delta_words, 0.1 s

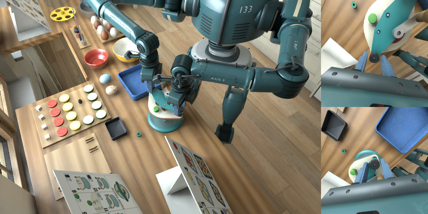R -57 718 642, 0 100 0, 15 0 99, 36. L 52 719 526, 0 100 0, 52 0 86, 38. Base. Camera 869, -2 80 60, 100 3 0

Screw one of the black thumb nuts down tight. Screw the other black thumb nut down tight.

R down 1 ccw 27 L right 0 ccw 26 open 4
